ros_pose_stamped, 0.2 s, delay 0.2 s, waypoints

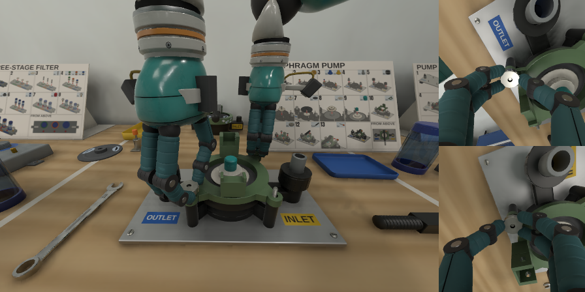R 477 -79 85, 1 1 -100, -97 26 -1, 15, tips 0 -17 145, 12 15 145, -12 15 146. L 360 40 84, 0 -1 -100, 87 -49 0, 16, tips 0 17 145, 12 -17 146, -12 -16 146. Base. Head 0 25. Camera 200 0 215, 91 0 -42, 0 -100 0
right_pose: {position: {x: 0.4767, y: -0.0793, z: 0.0849}, orientation: {x: -0.610, y: 0.792, z: -0.002, w: 0.007}}
right_gripper: {position: 0.0152}
right_thumb: {thumb_x: 0.0000, thumb_y: -0.0174, thumb_z: 0.1449}
right_index: {index_x: 0.0115, index_y: 0.0151, index_z: 0.1455}
right_middle: {middle_x: -0.0115, middle_y: 0.0147, middle_z: 0.1459}
left_pose: {position: {x: 0.3605, y: 0.0401, z: 0.0844}, orientation: {x: 0.863, y: 0.504, z: -0.004, w: 0.004}}
left_gripper: {position: 0.0163}
left_thumb: {thumb_x: 0.0000, thumb_y: 0.0168, thumb_z: 0.1447}
left_index: {index_x: 0.0115, index_y: -0.0170, index_z: 0.1465}
left_middle: {middle_x: -0.0115, middle_y: -0.0164, middle_z: 0.1460}
base: {forward: 0.0000, left: 0.0000, turn_left: 0.000}
head: {pan: 0.000, tilt: 0.438}

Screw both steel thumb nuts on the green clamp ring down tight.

right_pose: {position: {x: 0.4759, y: -0.0798, z: 0.0851}, orientation: {x: -0.448, y: 0.894, z: 0.003, w: 0.006}}
right_gripper: {position: 0.0185}
right_thumb: {thumb_x: 0.0000, thumb_y: -0.0196, thumb_z: 0.1449}
right_index: {index_x: 0.0115, index_y: 0.0174, index_z: 0.1455}
right_middle: {middle_x: -0.0115, middle_y: 0.0172, middle_z: 0.1459}
left_pose: {position: {x: 0.3608, y: 0.0399, z: 0.0852}, orientation: {x: 0.944, y: 0.330, z: -0.005, w: 0.004}}
left_gripper: {position: 0.0198}
left_thumb: {thumb_x: 0.0000, thumb_y: 0.0198, thumb_z: 0.1447}
left_index: {index_x: 0.0115, index_y: -0.0192, index_z: 0.1464}
left_middle: {middle_x: -0.0115, middle_y: -0.0186, middle_z: 0.1460}
base: {forward: -0.0005, left: -0.0007, turn_left: 0.000}
head: {pan: 0.002, tilt: 0.437}
